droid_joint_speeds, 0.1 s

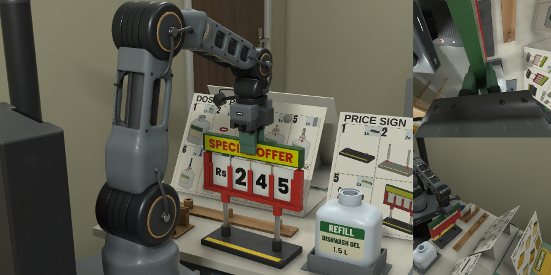R joints -16 3 111 0 66 90, 420 99 251, 0 -1 -100, 96 28 0, 17. Torso joints 489. Camera -455 -869 663, 59 76 -29, 79 -62 -2

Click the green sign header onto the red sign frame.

[-0.01, 0.05, 0.02, 0.00, -0.06, 0.01, 1.00, 0.000]
